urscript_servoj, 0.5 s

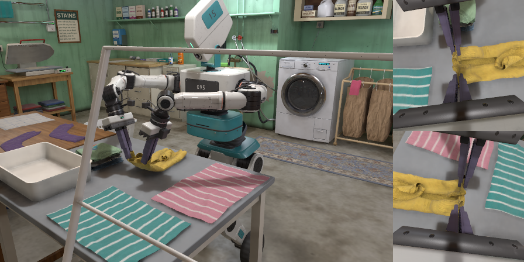R joints 100 16 -101 60 -62 72 -58, 588 -21 80, 2 38 -93, 99 13 7, 4. L joints 96 28 -93 76 -76 71 -36, 579 65 79, 12 -35 -93, -99 -14 -8, 6. Torso joints 214. Base. Camera 1339 941 553, -74 -60 -30, -63 78 -1
servoj([1.7422, 0.2776, -1.7580, 1.0442, -1.0788, 1.2645, -1.0202]) # right
rq_move(247) # right
servoj([1.6817, 0.4803, -1.6194, 1.3211, -1.3215, 1.2452, -0.6266]) # left
rq_move(243) # left
set_torso([0.214])
set_base([0.000, 0.000, 0.0000])

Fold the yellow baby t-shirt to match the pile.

servoj([1.8484, 0.4242, -1.7439, 1.3580, -1.1014, 1.2350, -0.8530]) # right
rq_move(252) # right
servoj([1.7673, 0.5709, -1.5953, 1.5654, -1.3318, 1.2656, -0.4551]) # left
rq_move(241) # left
